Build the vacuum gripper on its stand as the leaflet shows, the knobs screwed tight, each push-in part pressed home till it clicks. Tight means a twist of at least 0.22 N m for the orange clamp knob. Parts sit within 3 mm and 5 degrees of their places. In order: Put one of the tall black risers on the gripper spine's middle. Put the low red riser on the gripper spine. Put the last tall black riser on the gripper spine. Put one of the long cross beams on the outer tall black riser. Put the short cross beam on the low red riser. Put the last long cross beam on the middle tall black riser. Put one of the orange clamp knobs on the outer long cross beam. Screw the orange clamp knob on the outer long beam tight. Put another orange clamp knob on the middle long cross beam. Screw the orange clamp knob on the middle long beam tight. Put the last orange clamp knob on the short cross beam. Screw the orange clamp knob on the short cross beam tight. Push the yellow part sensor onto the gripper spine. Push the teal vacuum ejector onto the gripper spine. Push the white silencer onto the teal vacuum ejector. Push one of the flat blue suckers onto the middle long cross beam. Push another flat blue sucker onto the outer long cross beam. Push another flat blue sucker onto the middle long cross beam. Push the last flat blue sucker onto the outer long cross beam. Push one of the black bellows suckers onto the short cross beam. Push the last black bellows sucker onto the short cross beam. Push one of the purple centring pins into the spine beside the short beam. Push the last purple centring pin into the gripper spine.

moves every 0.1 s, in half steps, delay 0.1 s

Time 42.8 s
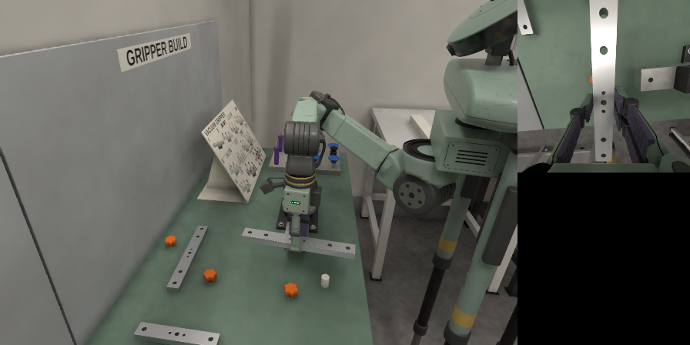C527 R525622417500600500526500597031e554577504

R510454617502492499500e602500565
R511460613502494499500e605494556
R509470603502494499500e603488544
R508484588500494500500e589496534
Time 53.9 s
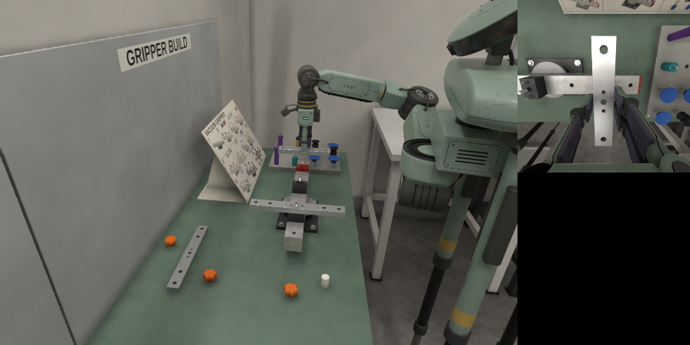C527 R543620531500600500517500598031e631578518

hold
R499504498
hold
hold
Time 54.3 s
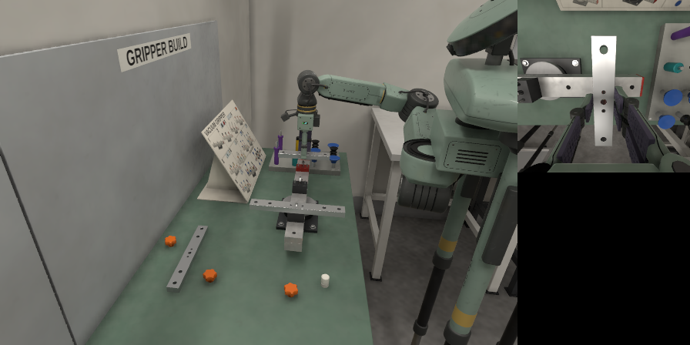C527 R543622530500600500518500598031e631579518

R500498500
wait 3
R500506500
R498514501
R498522501
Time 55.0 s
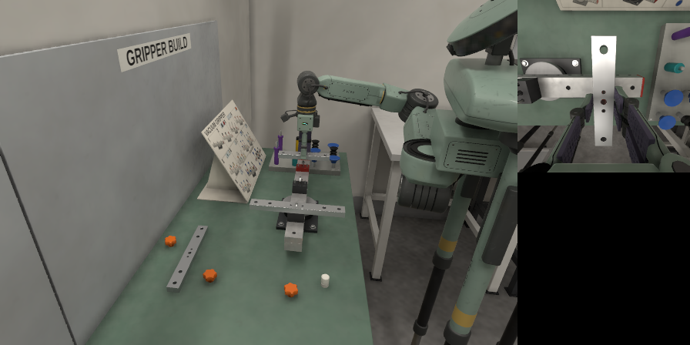C527 R543623530500600500518500598031e631579519

R500522500
R502522499
R503522501
R500520500
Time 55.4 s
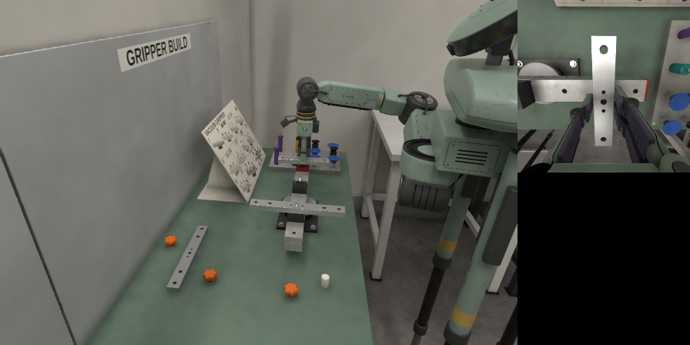C527 R543628531500600500517500598031e631582519

R500516500
R502510499
hold
hold
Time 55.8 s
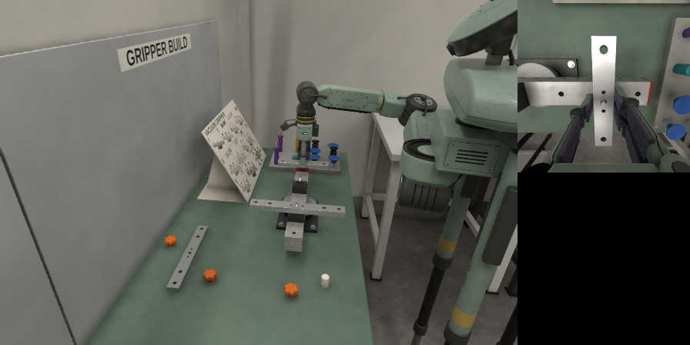C527 R543631531500600500517500598031e632583520

R502500499500500500514
hold
hold
hold
hold
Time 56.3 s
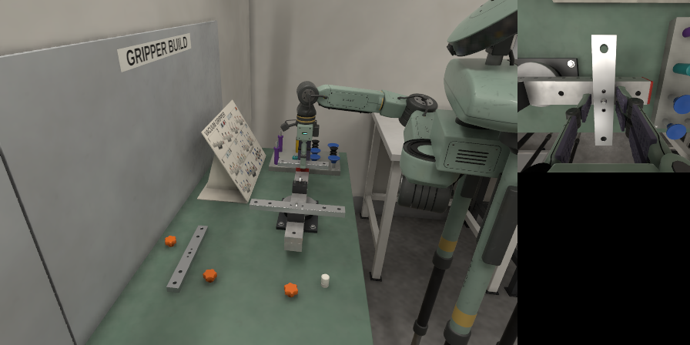C527 R543631531500600500517500598044e632583519

hold
R500492500
R500478500
R494460496500498500500
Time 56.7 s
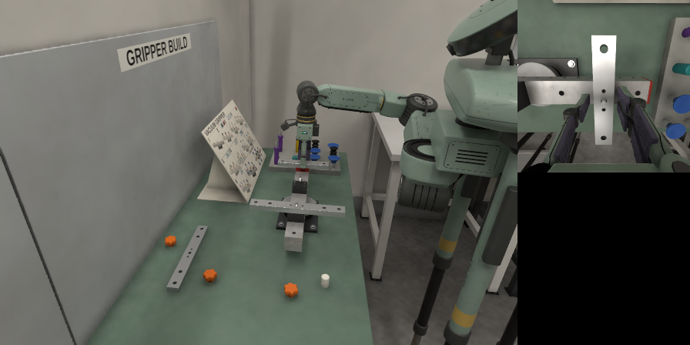C527 R543629531500600500518500598046e632583519

R487442488500494500500
R469446468500484500506
R444464444500470500500
R423490423499460498500
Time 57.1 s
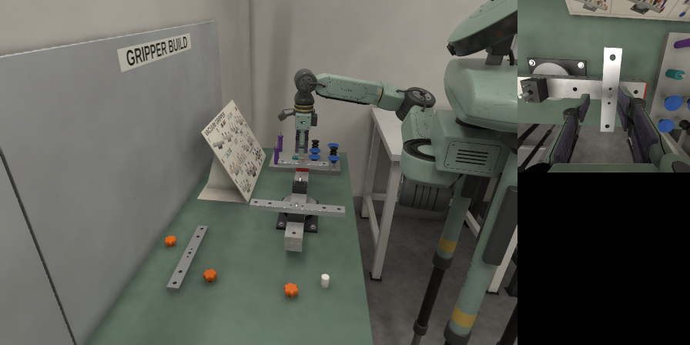C527 R537619524499600500506500600049e625578519

R416508414499456498500
R414518410500456500500
R412522410501456502500
R413524412498456501500
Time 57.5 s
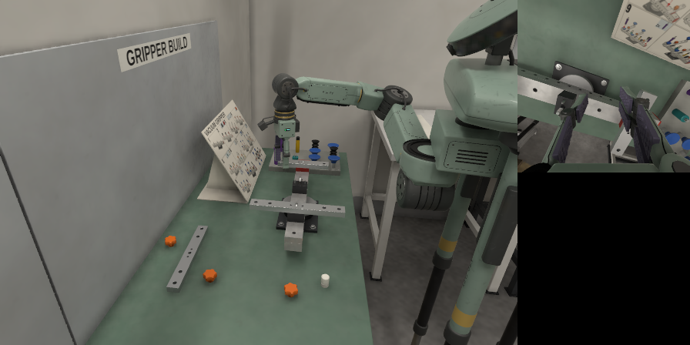C527 R519622506500600501475499597052e606577522

R413524412498456501500
R413524412500456500500
R415522412501456502500
R412522409499454503500
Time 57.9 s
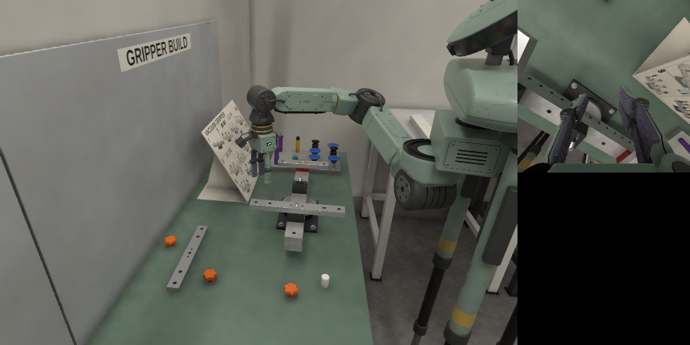C527 R501627488501600500446500584052e584579520

R412524410499454503500
R416524413501456502500
R416524413501456502500
R413522412501456502500
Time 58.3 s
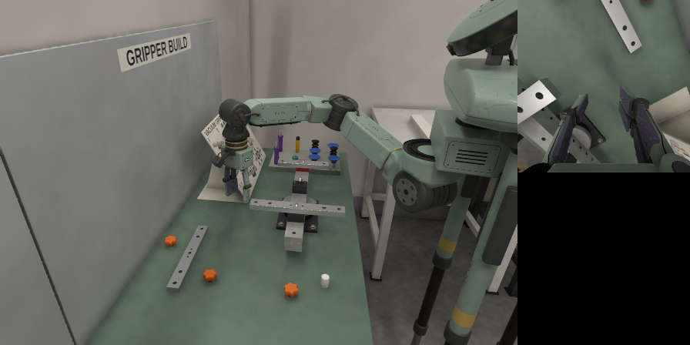C527 R485631472501600500424500566052e567582514

R413526412498456501500
R416530413499458503500
R416534415499458503500
R423538422501460502500
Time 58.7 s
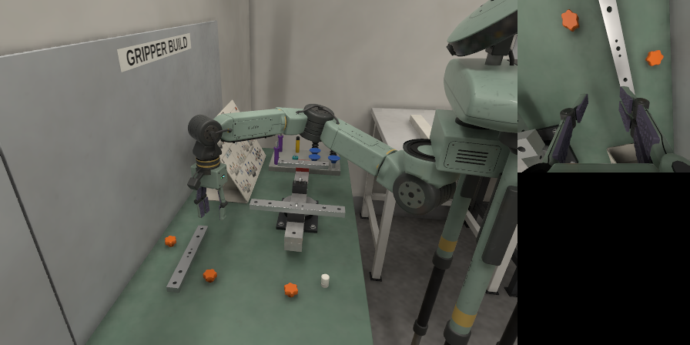C527 R466637452501600500407501536052e543587498

R430544430501464502500
R448548449501472502500
R466550470499482503500
R483546487
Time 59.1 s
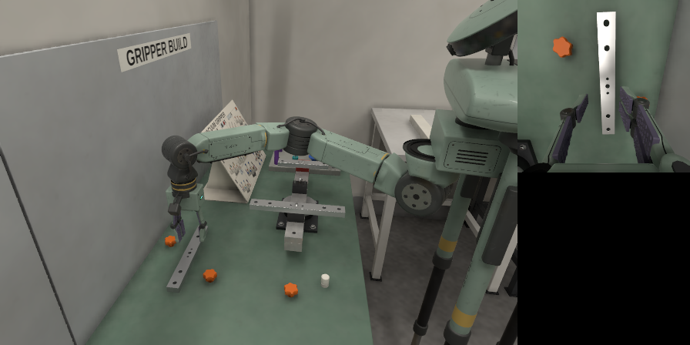C527 R454647440501600500401501515052e532592486

R492534496
R498518501501500502500
hold
hold
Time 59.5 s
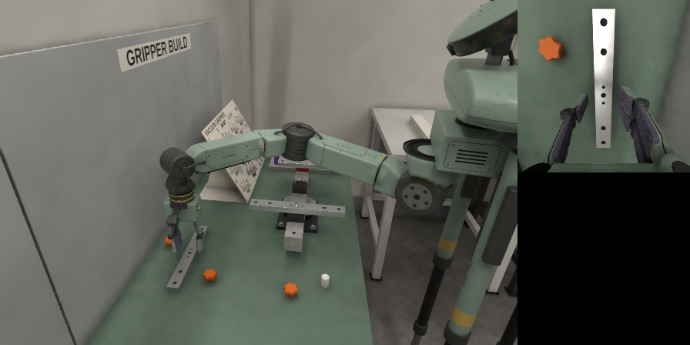C527 R453652440500600500401500514052e531595486

hold
R500500500
R500502500
R500516500
R501530502
R501534502
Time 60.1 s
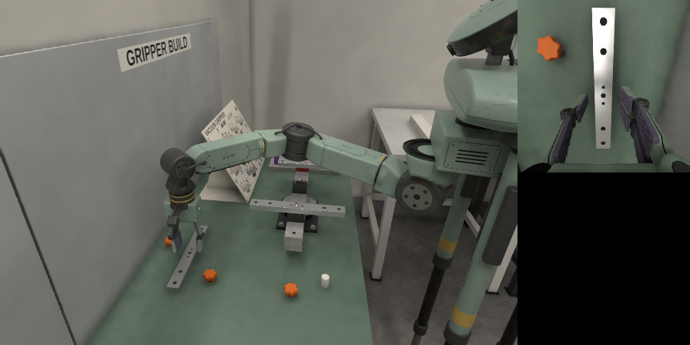C527 R453654440500600500401500514052e531596486

R500526500
R500514500
hold
hold
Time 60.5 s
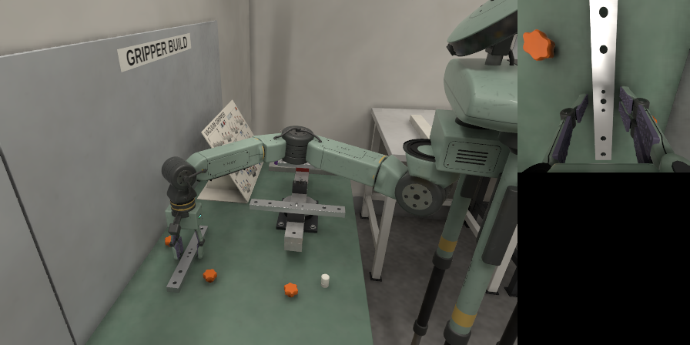C527 R453658440500600500401500514052e531598487

R500500500500500500468
hold
hold
hold
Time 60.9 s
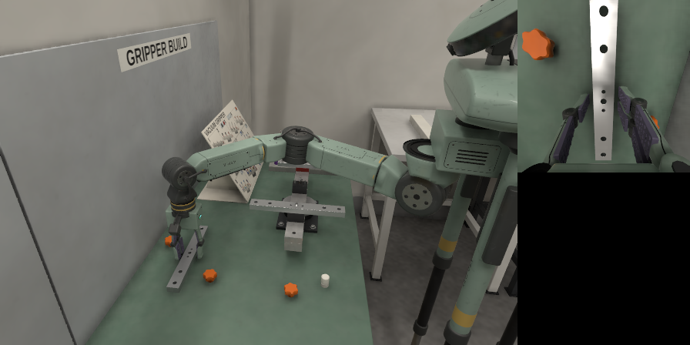C527 R453658440500600500401500515040e531598487

hold
hold
hold
hold
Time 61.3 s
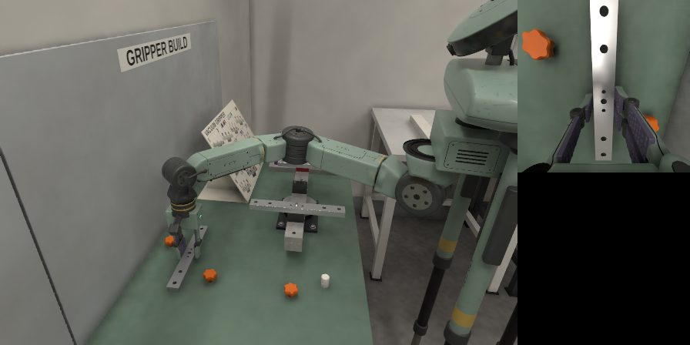C527 R454658440500600500401500514032e531598487

hold
hold
R500484500
R500464500
R502430499
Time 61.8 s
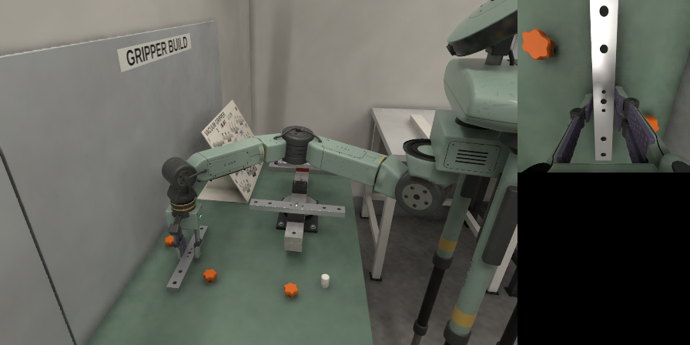C527 R454657440500600500401500515031e531596486

R508402504500496500500
R527388516500486500500
R548392532500474500500
R569410545499462498500
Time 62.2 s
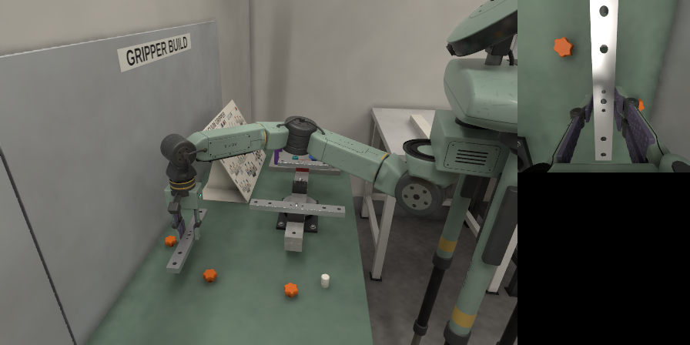C527 R456640441500600500401500510031e533589487

R585424554499454498500
R596442561499450498500e575488573
R605450566499446498500
R605460566499444498500e594478566
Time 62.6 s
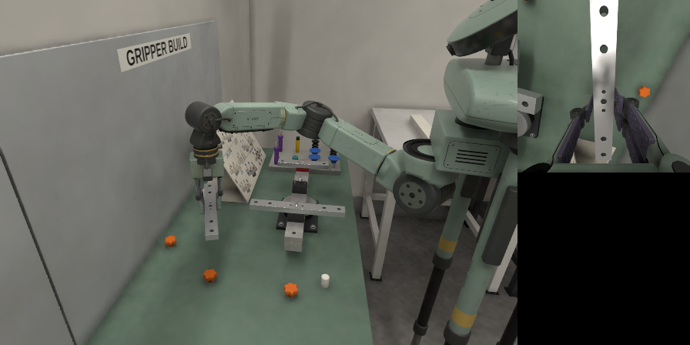C527 R475623453499600500403499475031e551582504

R605466566501442497500e602472559
R608468569501442497500e605484556
R607470568499442498500e613482548
R607472568499442498500e615488541
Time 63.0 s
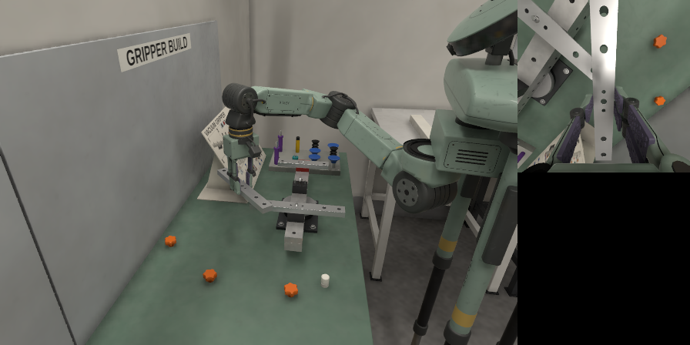C527 R494617465499600500418499443031e567579513

R610472569501442497500e620488533
R607478568501442497500e622496526
R605484568501444497500e626488514
R599494562499448498500e618500509
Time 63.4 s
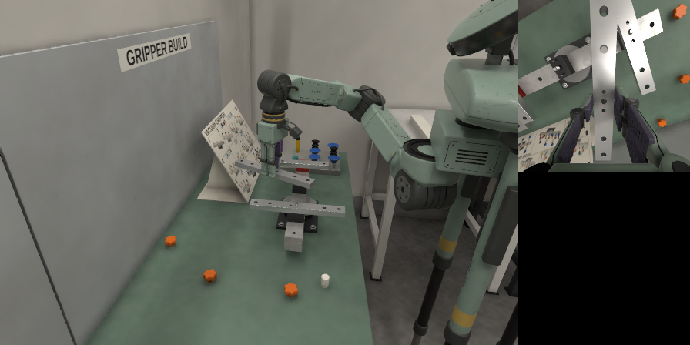C527 R516612479499600500448500414031e592577520

R585504554499454498500e609500501
R563522539499466498500e581510501
R539534524499478498500e547520502
R517534511
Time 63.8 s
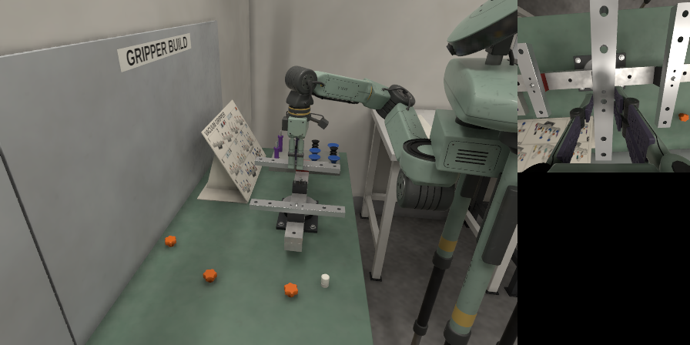C527 R534614490499600500480500402031e616579522

R506524504
R502512499
hold
R500498500
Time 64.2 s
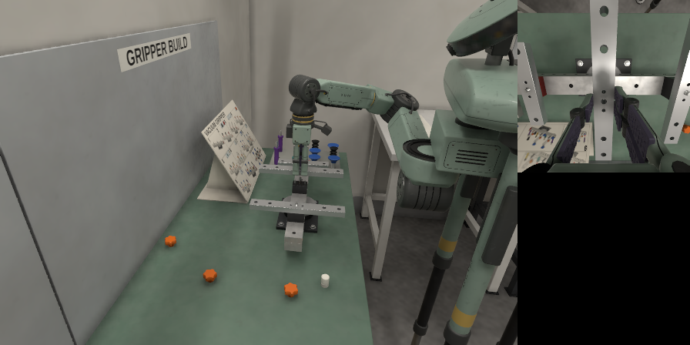C527 R536618491500600500483500402031e617581522

hold
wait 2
R500506500
R500514500
R500520500
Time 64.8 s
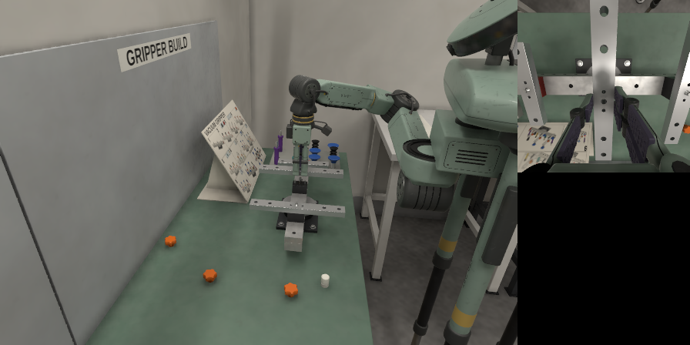C527 R535619491500600500482500402031e617581522

R500522500
R500522500
R500522500
R500520500
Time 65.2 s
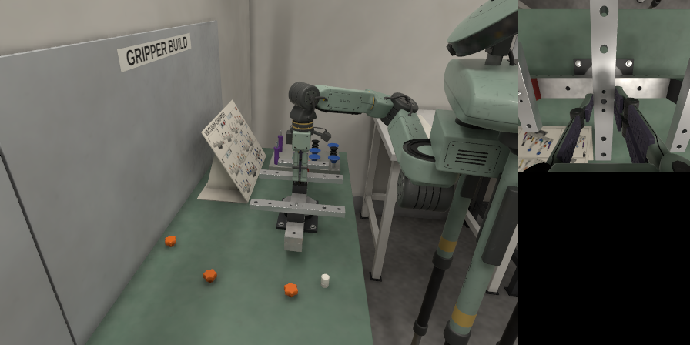C527 R535624491500600500482500402031e618584523

R500516500
R500508500
hold
hold
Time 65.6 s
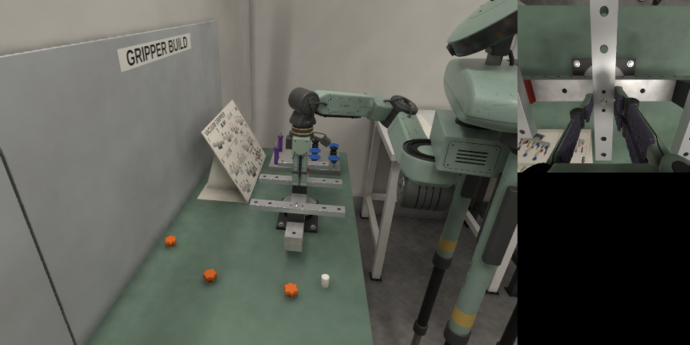C527 R535627491500600500482500402031e618586523

R500502500500500500514
hold
hold
hold
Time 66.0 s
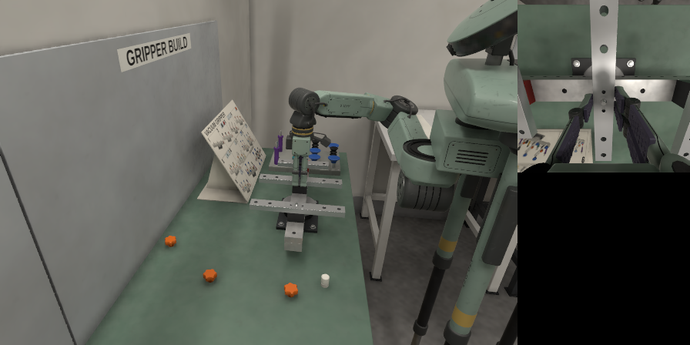C527 R535627491500600500482500402041e618586523

hold
hold
R500490500
R500474500
R498452490500498500500
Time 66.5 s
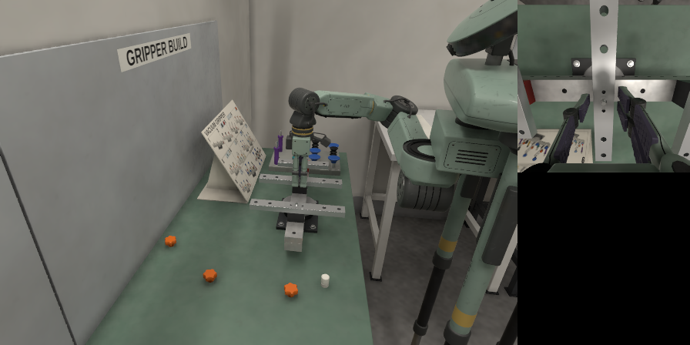C527 R535626491500600500482500402046e618585523

R495432474500496500500e481456490
R491430446500492500506e466448487
R487446411502488499500e448444485
R483474383500484500500e429454485
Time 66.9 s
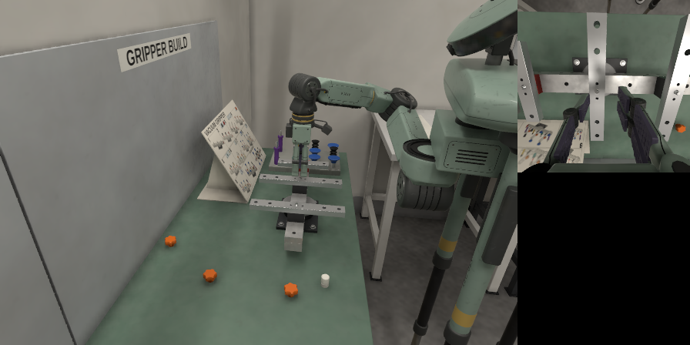C527 R534615486500600500485500401046e614578521

R480498373499484498500e421462486
R480514369497484499500e410468481
R481528371498484501500e395486480
R481534371498484501500e380504480
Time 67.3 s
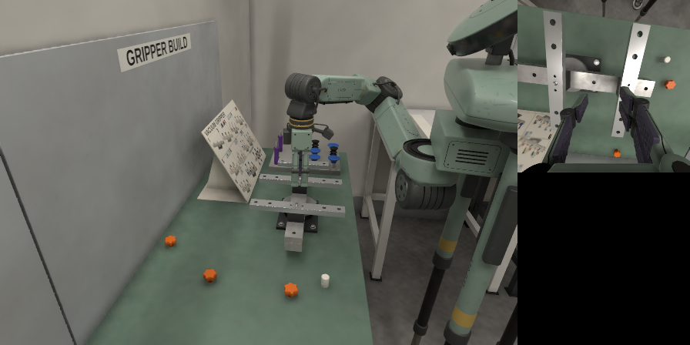C527 R531612461500600501496501400052e598569518

R480536375498484501500e369518473
R482542373498482501500e364524460
R482546375498482501500e370518447
R484556378498484501500e368536439
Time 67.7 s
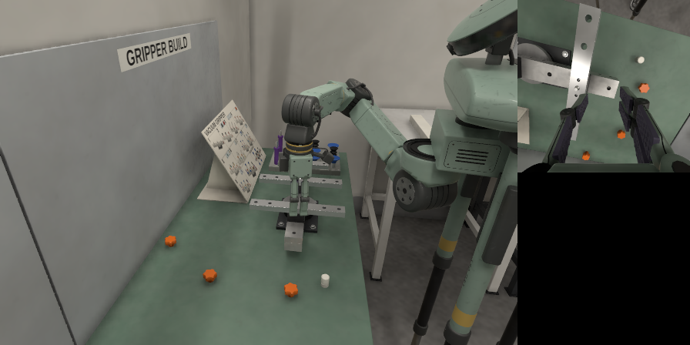C527 R526621432500600501510501400052e565571509

R483564387498486501500e383534436
R485576399498488501500e402532435
R488584419498490501500e426526444
R492582448498492501500
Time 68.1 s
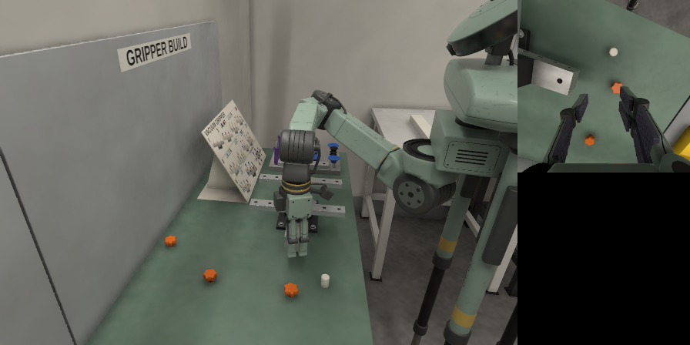C527 R523634410500600501519501402052e544577495

R496574472
R498558488
R499540496
R500522500
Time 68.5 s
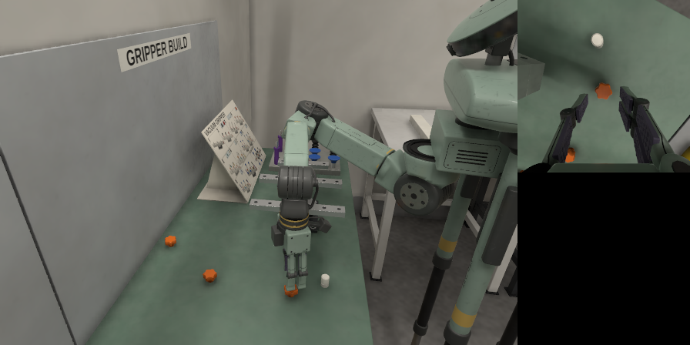C527 R522647405500600501522501402052e540581493

hold
hold
hold
R501510502
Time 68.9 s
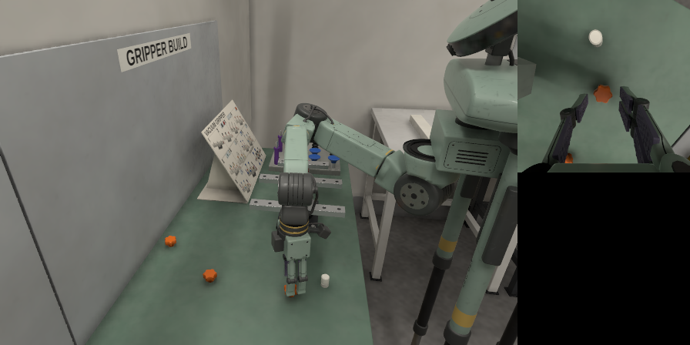C527 R522650404500600500522500402052e540583493

R501520502
R501528502
R503530501
R503526501
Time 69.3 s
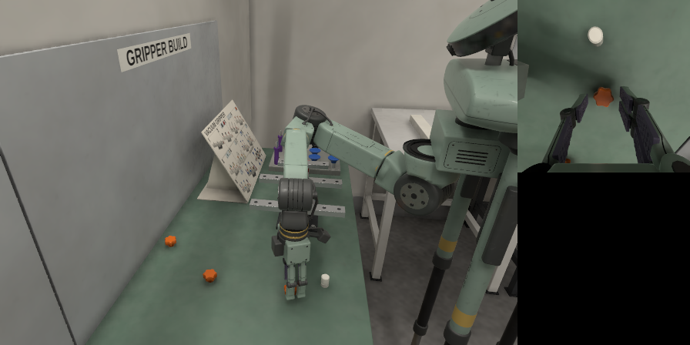C527 R522654405500600500522500402052e539584493

R500516500
R500508500
R500502500
hold
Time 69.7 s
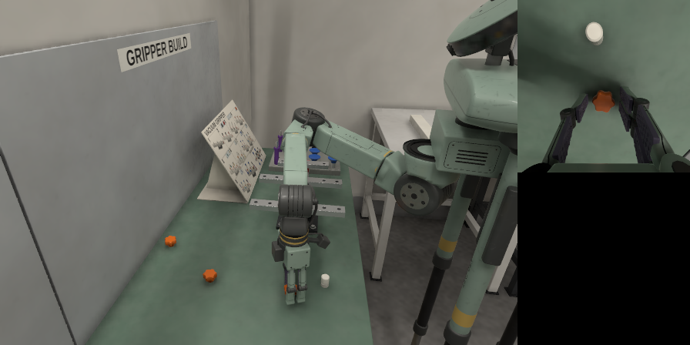C527 R522657405500600500522500402052e539586493

R500500500500500500468
R500500500
hold
hold
hold
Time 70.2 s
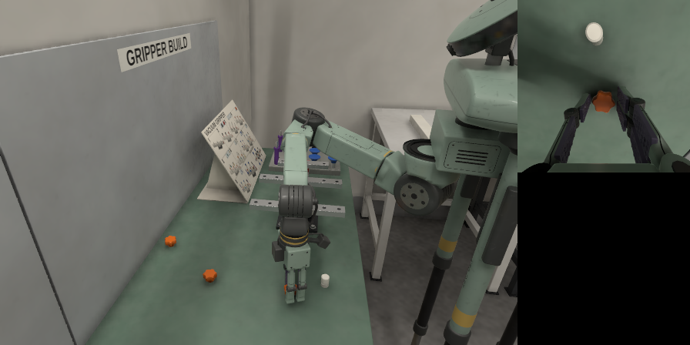C527 R522657405500600500522500402036e539586493

hold
hold
hold
hold
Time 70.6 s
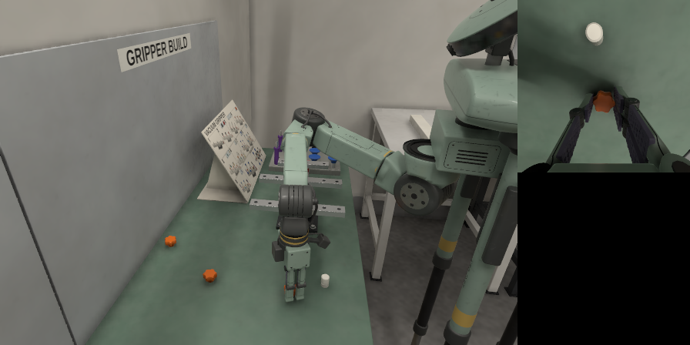C527 R522657405500600500522500402032e539586493

hold
R501482502
R500462506
R502434523500496500500
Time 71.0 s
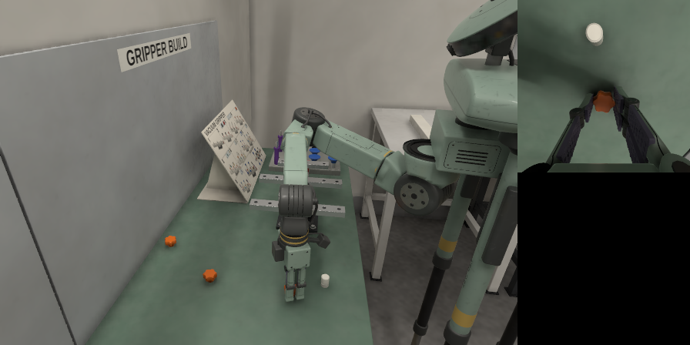C527 R523656405500600500522500402032e539585493

R505414543500492500500
R509402567500488500500
R511402583500486500500
R514408593501486497500
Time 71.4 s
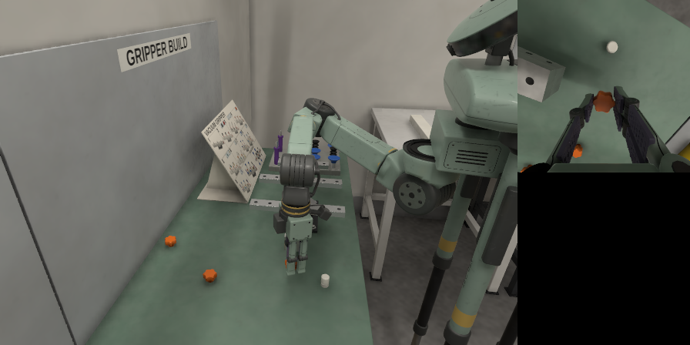C527 R524637415499600500528500404032e553579504

R514412597501486497500
R514418599501484497500
R513424602502484499500e587490541
R512438593502486499500e590476531
